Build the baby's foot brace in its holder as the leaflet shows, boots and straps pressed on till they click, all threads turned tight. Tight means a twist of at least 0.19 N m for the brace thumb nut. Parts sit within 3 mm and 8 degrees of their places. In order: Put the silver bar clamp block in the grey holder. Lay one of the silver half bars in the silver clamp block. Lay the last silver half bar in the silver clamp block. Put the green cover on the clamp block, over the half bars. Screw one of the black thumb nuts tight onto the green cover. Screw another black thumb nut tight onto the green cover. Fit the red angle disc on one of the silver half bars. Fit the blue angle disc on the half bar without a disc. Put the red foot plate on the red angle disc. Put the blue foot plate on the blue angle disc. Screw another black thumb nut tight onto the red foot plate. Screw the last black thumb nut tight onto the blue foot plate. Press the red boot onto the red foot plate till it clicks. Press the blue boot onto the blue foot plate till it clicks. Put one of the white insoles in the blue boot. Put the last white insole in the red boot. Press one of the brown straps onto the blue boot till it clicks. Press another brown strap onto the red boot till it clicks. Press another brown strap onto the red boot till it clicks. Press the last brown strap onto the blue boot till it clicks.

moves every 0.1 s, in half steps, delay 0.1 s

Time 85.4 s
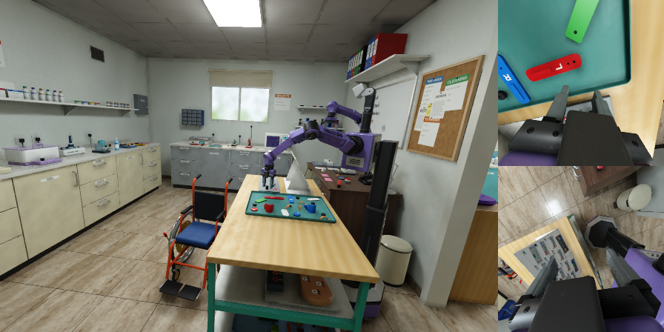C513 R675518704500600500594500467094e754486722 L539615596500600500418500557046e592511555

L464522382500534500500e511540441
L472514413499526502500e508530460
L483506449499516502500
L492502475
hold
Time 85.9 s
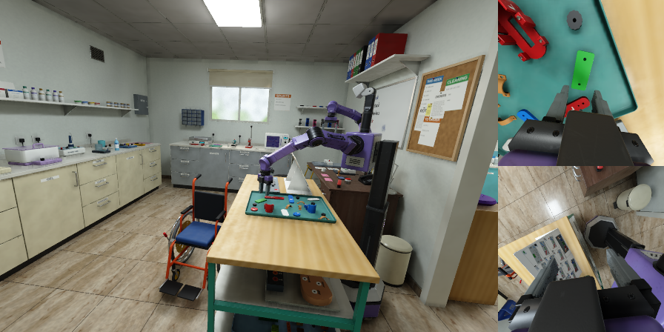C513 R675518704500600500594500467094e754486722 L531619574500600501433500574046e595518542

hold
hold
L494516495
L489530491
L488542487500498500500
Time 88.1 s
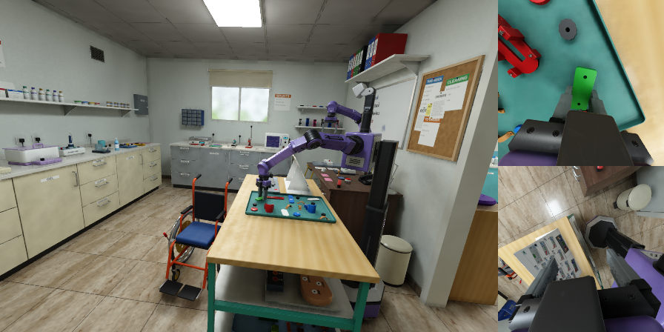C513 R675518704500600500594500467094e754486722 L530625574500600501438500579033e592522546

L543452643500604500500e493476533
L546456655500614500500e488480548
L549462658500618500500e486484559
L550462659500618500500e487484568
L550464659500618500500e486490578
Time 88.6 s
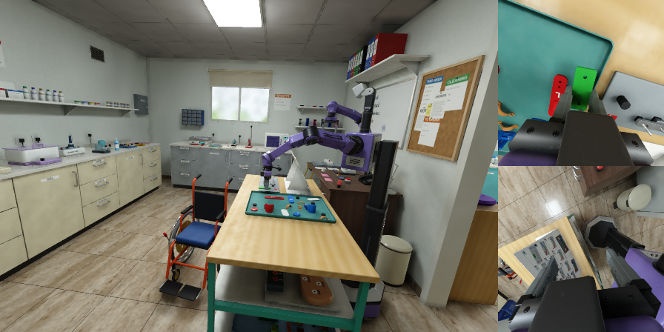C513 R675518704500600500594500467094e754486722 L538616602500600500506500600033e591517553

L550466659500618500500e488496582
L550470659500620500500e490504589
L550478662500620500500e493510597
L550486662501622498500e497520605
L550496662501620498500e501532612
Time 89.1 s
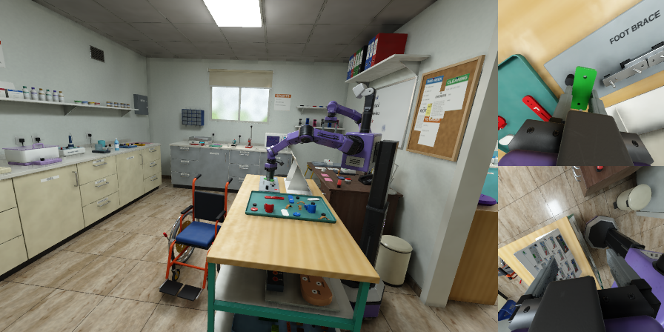C513 R675518704500600500594500467094e754486722 L547610633500600499577500564033e589516569

L549506658503618500500
L544516638502602501500
L533528605502578501500
L521528568502550501500
L510520535
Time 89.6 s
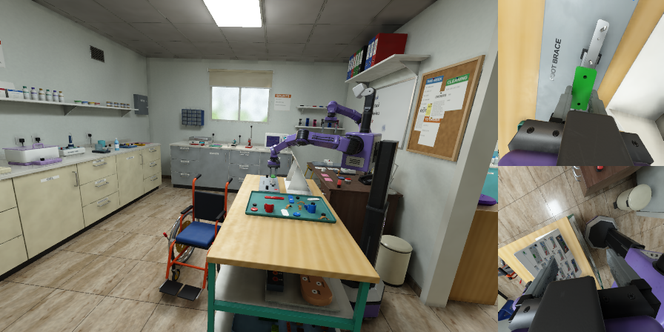C513 R675518704500600500594500467094e754486722 L556612661501600499600499499033e590523591

hold
hold
hold
hold
L501504498500500500500
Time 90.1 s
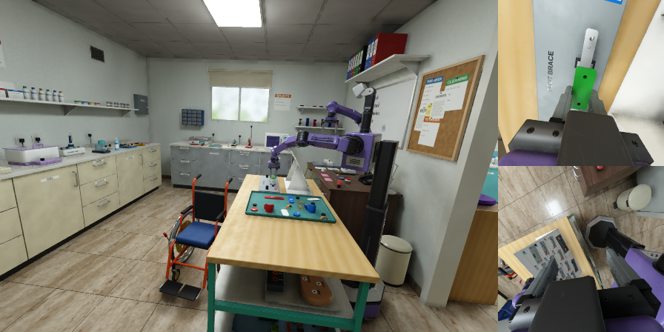C513 R675518704500600500594500467094e754486722 L557614663500600500600500491033e591526595

L500510497500502500500
L500522497
L500532497
L501538498
L501538498
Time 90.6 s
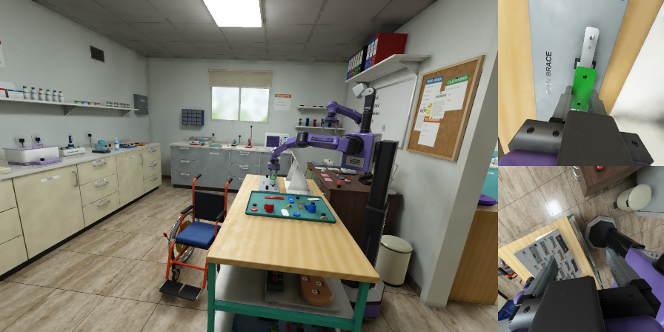C513 R675518704500600500594500467094e754486722 L557618663500600500600500491033e591527595

L500528500
L500516500
hold
hold
hold
L500502500500500500511
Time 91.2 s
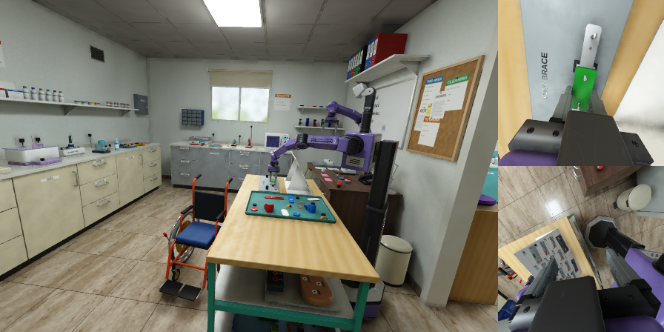C513 R675518704500600500594500467094e754486722 L557622663500600500600500490033e592530597

hold
hold
hold
L501486498
L501462498
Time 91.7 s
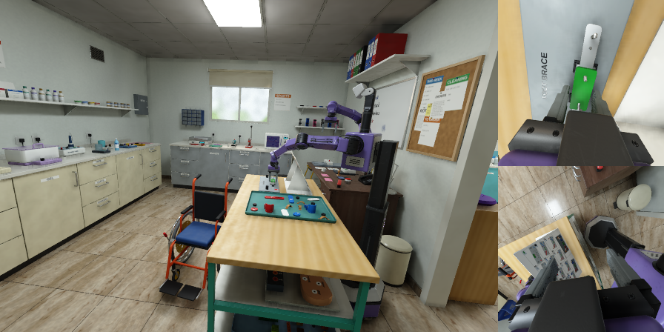C513 R675518704500600500594500467094e754486722 L557622663500600500600500490044e592530597

L500440500e495470485
L500428500e496464480
L500438500e496474483
L500460500e498482493
hold
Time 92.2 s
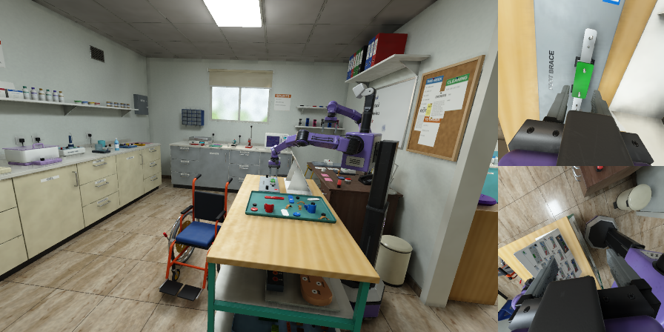C513 R675518704500600500594500467094e754486722 L557611663500600500600500491044e591525594

L500494500
hold
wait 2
B500500506
B499500517
B498500531
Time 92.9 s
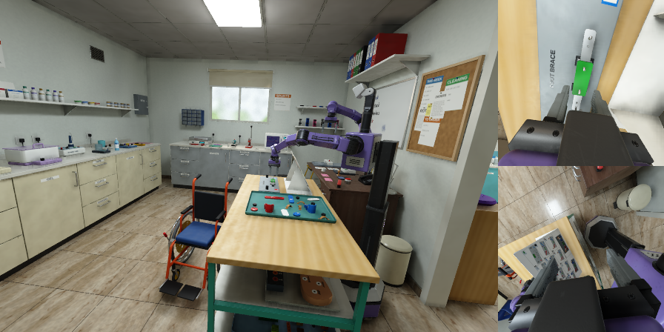C513 R675518704500600500594500467094e753486722 L557610663500600500600500491044e591524593

L498502496 B498500543
R497498495 B498500553
B497500562
R497500497 L500500497 B496500570
L500498497500498500500 B496500576
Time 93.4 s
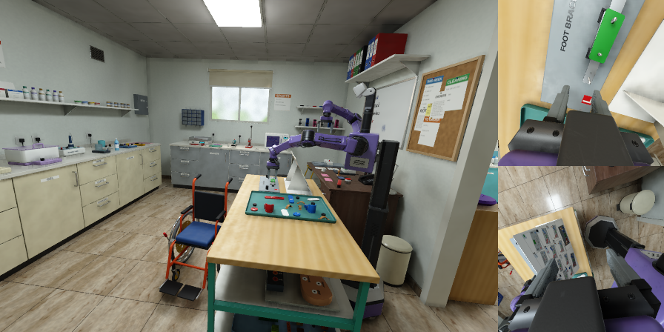C513 R661518696500600500598500482094e736486727 L551610637500600500600500507044e596524573

L501498496 B496500580
B496500582
B496500582
B496500579
B496500575
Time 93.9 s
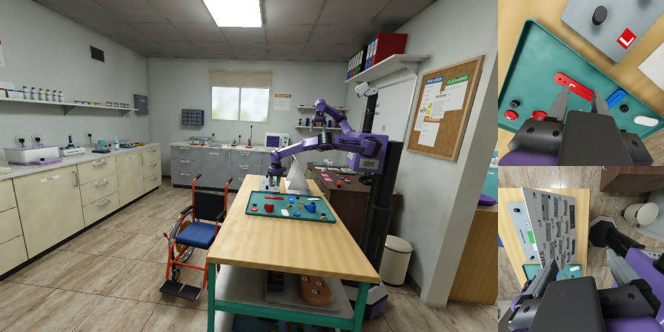C513 R640518677500600500599500511094e703486727 L551610588500600500594500535044e612523540

B497500569
B497500561
B497500551
R500500503 L499500504 B498500540
B499500528
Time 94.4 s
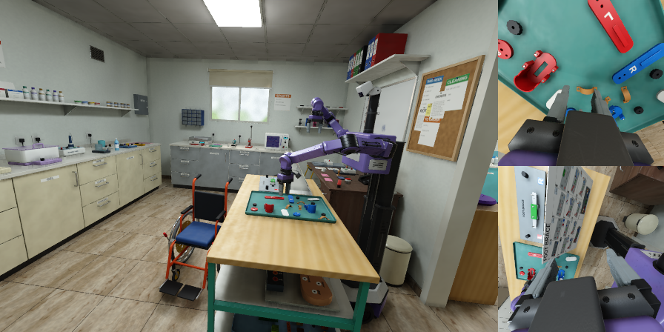C513 R627518657500600500594500534094e677486721 L561610550500600500583500556044e632523518

B499500514
R500500506 L498500506500502500500
hold
hold
hold
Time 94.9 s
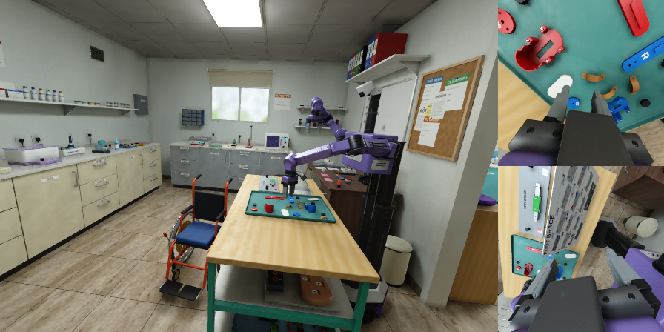C513 R625518652500600500592500539094e671486719 L565610543500600500580500560044e637524514

hold
hold
L518500494500488500490
L537500487500472500500
L571502476500446500500
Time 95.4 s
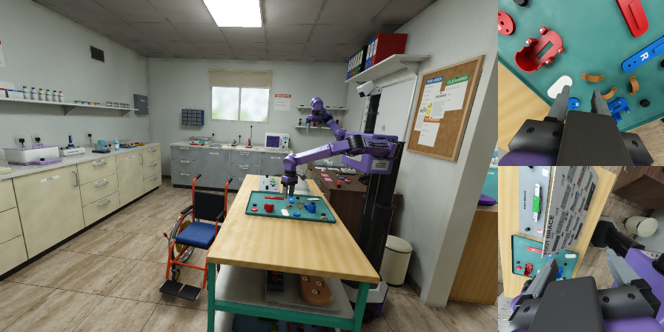C513 R625518653500600500592500538094e672486719 L566610543500600500579500562034e638522512

L599506464500424500500
L623508458501406498500e565444421
L635508453501396498500e575444419
L643508454501392498500e582448423
L644508452501392498500
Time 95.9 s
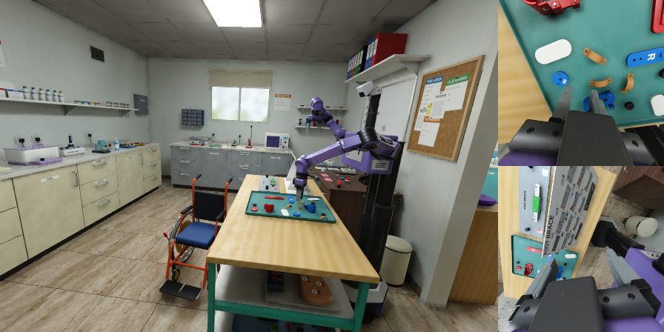C513 R625518653500600500592500538094e672487719 L583611536499600500542500591034e647514501

L641510455503394497500
L632512458503400497500e580466447
L605516467503420497500e565478458
L577518474500442497500e542490473
L544516485500466497500
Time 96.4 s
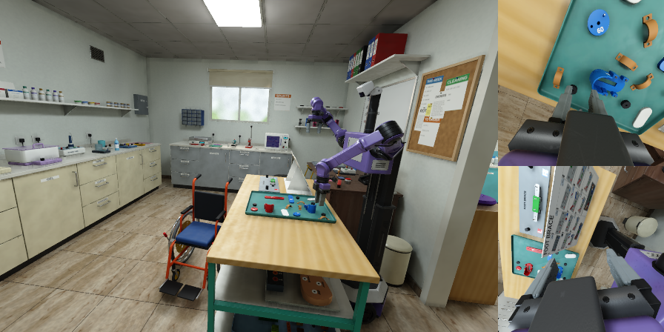C513 R625518653500600500592500538094e671486719 L609613527499600501474499597034e663505489

hold
L507504498
hold
hold
hold
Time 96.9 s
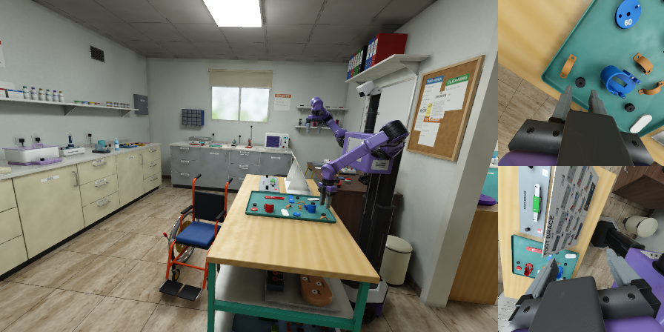C513 R625518653500600500592500538094e671486719 L615615526500600501460499592034e665505487

hold
L500512500
L498526499
L498544499
L500556497
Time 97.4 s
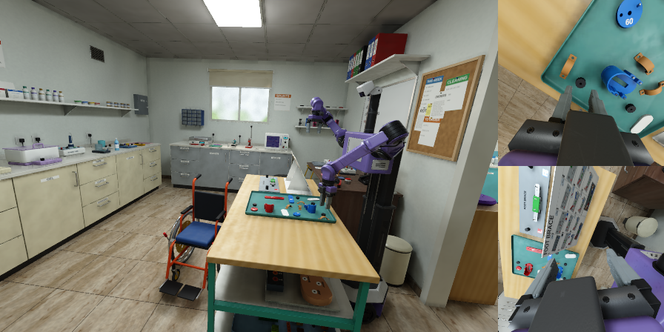C513 R625518653500600500592500538094e671486719 L615617526500600501460499592034e664506488

L500562500e471530509
L500560500e475530508
L500544500
hold
hold
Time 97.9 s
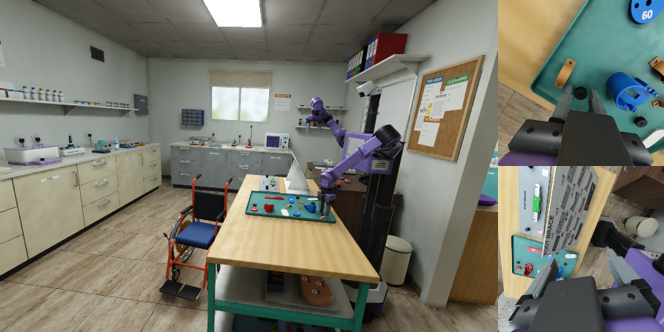C513 R625518653500600500592500538094e672487719 L615628525501600501460500592034e659511490

hold
hold
L500500500499500502466
hold
hold
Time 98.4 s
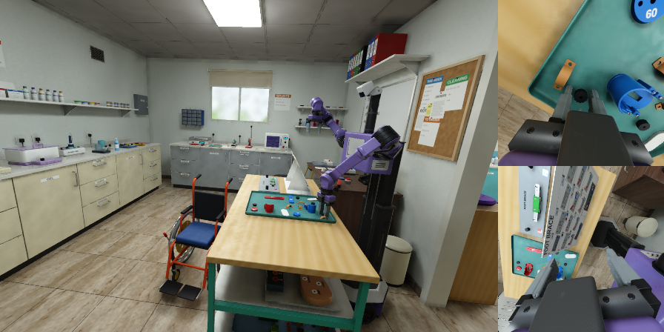C513 R625518653500600500592500538094e672487719 L615629525500600500460500592034e659511490

hold
hold
hold
L500496500
L500478500
L495454496500494500500
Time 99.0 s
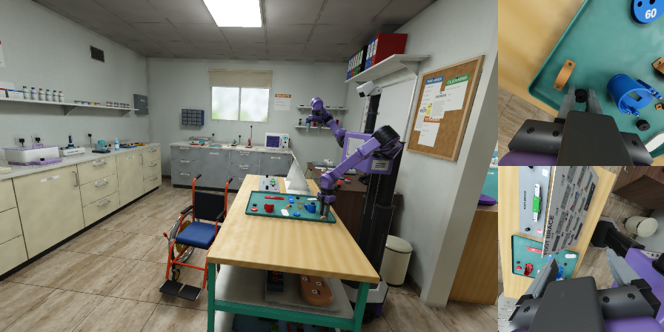C513 R625518653500600500592500538094e672487719 L615629525500600500460500592024e658511490

L476424485501476498500
L450406470501452498500e529462494
L417416450501420498500e506472508
L389440436501396498500e478486523
L374464426501382498500e450500539
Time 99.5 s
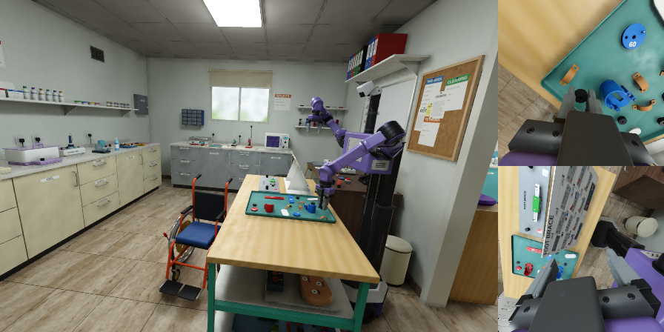C513 R625518653500600500592500538094e672486719 L609615522500600501442499582024e663505489

L371478426500382500500e441512544
L390486437500398500500
L419490454499422502500
L451494474500452503500
hold
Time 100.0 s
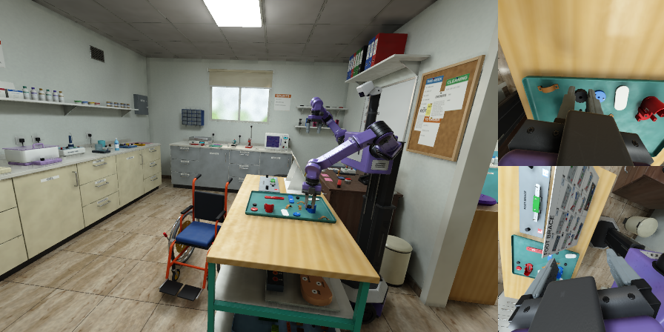C513 R625518653500600500592500538094e671486719 L586610508501600501402501522024e653507496

L491500495
hold
hold
L500500500
B500500498
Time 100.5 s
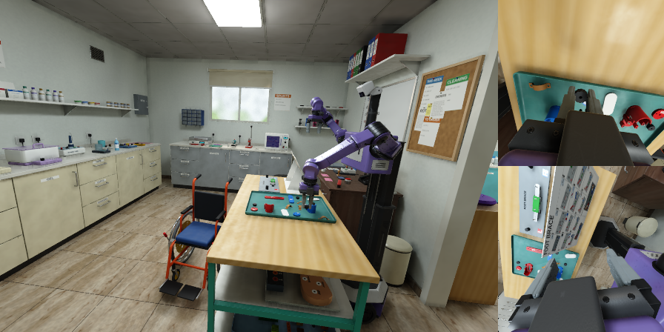C513 R625518653500600500592500538094e672486719 L583610507499600501401499511024e652507498

B500500492
B501500482
B501500471
L499498504 B502500461
R500500506 B502500452
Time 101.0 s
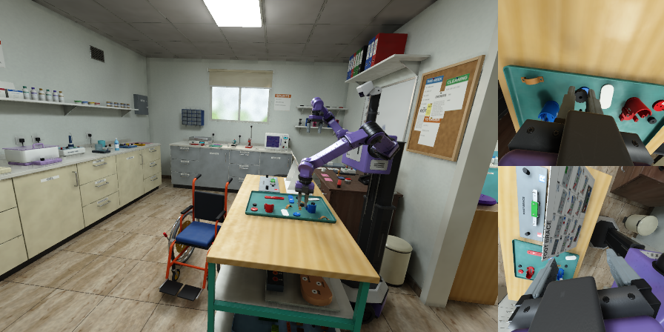C513 R628518658500600500594500533094e676486721 L577610515500600501402499517024e647507501

R502500504 L499498504 B503500444
B503500437
B503500431
R502500501 L499500502 B503500425
L500500503 B503500421
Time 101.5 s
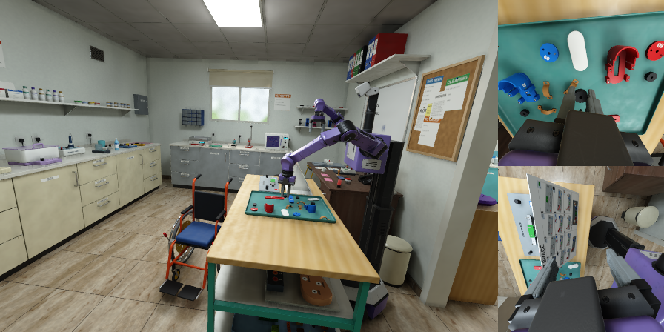C513 R640518676500600500599500512094e699487727 L559610548500600501408499538024e625507518

B503500418
B504500416
L502498501500502500500 B504500414
B504500414
B503500416
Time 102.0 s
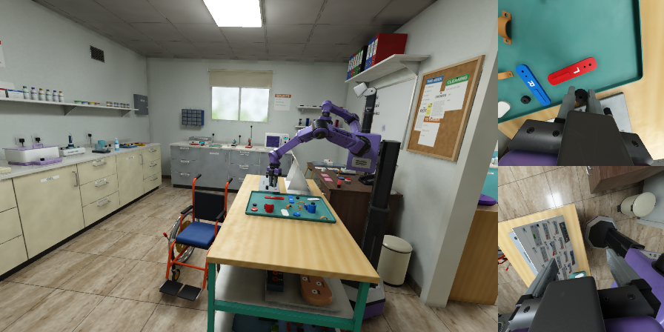C513 R662518697500600500598500482094e733487727 L547610598500600501423500564024e602507549

B504500419
L501500498 B503500423
B503500428
B503500434
L500500497 B503500441
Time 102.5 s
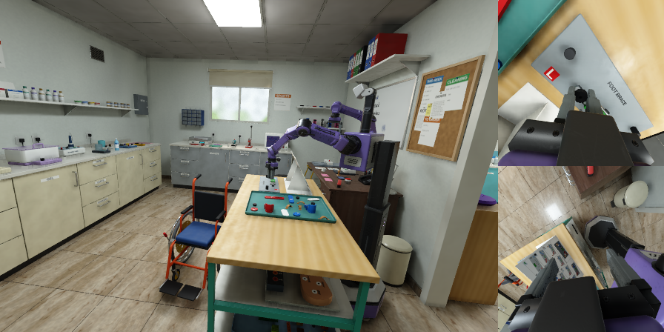C513 R690518709500600500589500454094e770487716 L550610649501600501446500584024e587508590

B502500449
B502500458
L498498496 B502500467
R498500499 L498500496500498500500 B501500477
R496500499 L497500497 B501500487
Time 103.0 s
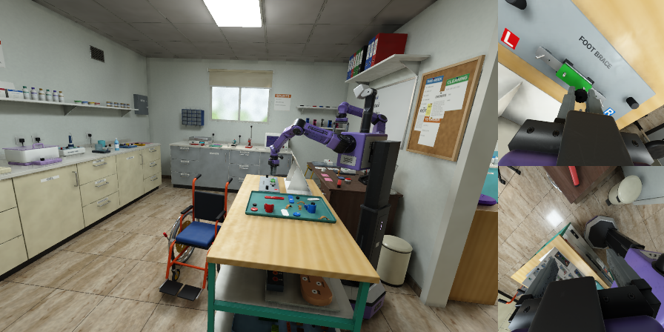C513 R703518712500600500581500442094e783487708 L557610671501600501458500591024e585507607

L498500496
hold
hold
hold
hold
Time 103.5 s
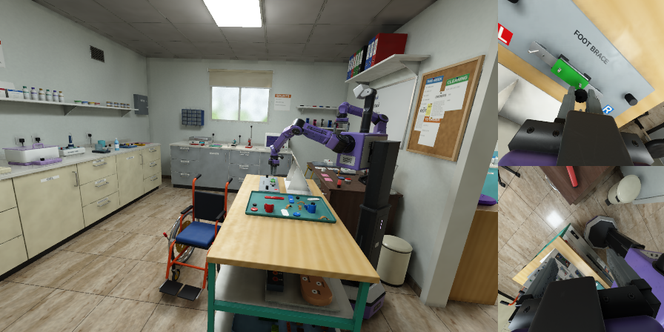C513 R704518712500600500581500441094e785486707 L557610673501600501459500591024e585507610

hold
L500508500
L500518500
L501526498
L501526498
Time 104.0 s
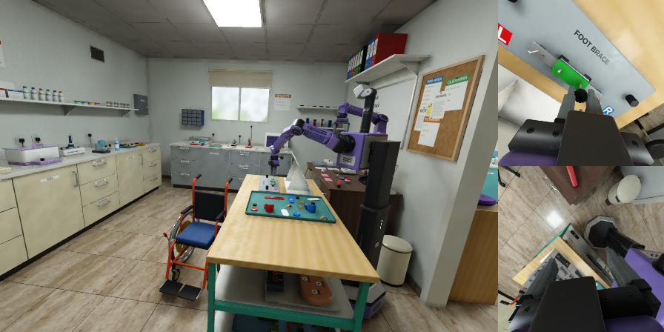C513 R704518712500600500581500441094e785486707 L557612673501600501459500591024e585508610

hold
hold
L500502500
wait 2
L502504501
L502510501
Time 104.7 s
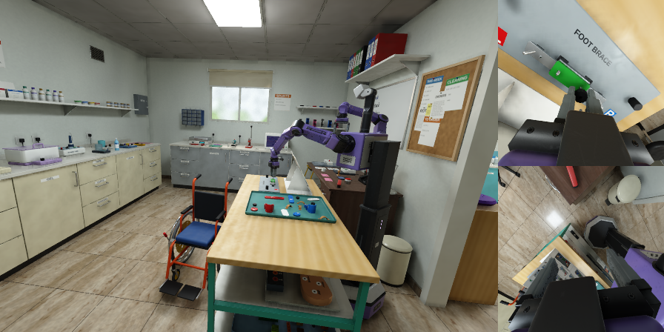C513 R704518712500600500581500441094e785486707 L557614673501600501459500591024e585509611

L502522501500502500500
L500528500500506500500
L500526500500534500500
L500516500502570501500e489524488
L501506498502608501500e486526477
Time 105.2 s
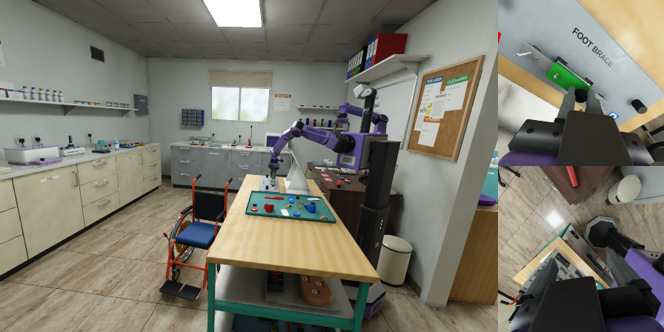C513 R704518712500600500581500441094e785486707 L558618673501600500463500593024e585512612

L503504500502634501500
L501504498500650500500e485532471
L501504498500658500500
L501504498500660500500e485538471
L501504498500662500500
